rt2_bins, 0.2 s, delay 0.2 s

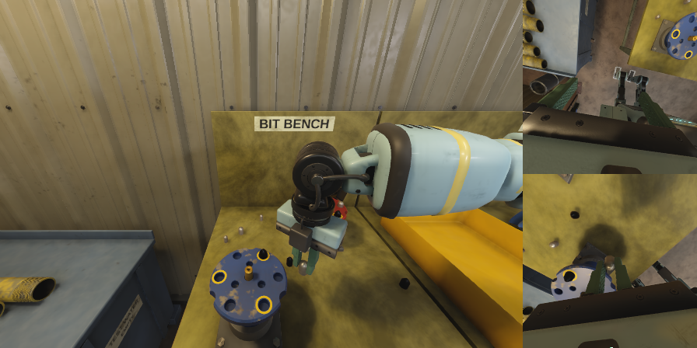R 476 -86 164, 1 -1 -100, -62 -79 0, 18. L 315 296 384, 0 0 -100, 0 -100 0, 110. Base. Head 0 24. Camera 229 0 472, 91 0 -41, 0 -100 0

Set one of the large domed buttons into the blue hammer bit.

0 126 138 128 128 128 128 255 128 128 128 128 128 128 0 128 128 128 128 128
